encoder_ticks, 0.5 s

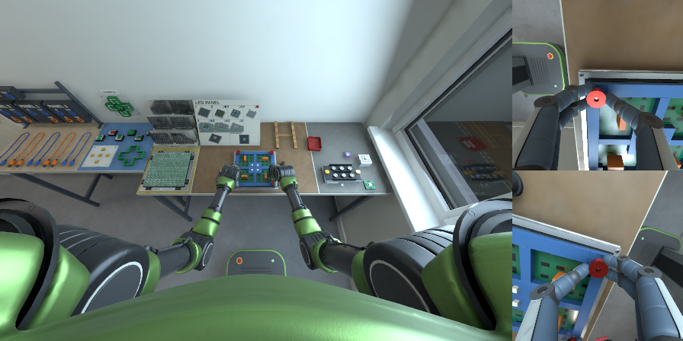R joints -13 5 79 9 -44 166, 546 -103 901, 0 1 -100, -93 -38 -1, 19, tips 0 -19 144, 12 16 146, -12 17 146. L joints -14 5 79 -10 -45 -166, 546 117 901, 0 1 -100, 100 -7 -1, 17, tips 0 18 145, 12 -16 146, -12 -16 146. Torso joints 826. Base. Head 0 60. Camera 100 0 1815, 50 0 -87, 0 -100 0
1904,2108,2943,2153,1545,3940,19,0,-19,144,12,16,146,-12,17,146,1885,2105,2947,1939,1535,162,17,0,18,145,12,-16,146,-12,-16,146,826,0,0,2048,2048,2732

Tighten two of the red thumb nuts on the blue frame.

1903,2108,2945,2158,1539,3924,5,0,-18,144,12,15,146,-12,16,146,1884,2106,2950,1930,1530,177,3,0,17,145,12,-15,146,-12,-15,146,827,0,0,2048,2047,2732
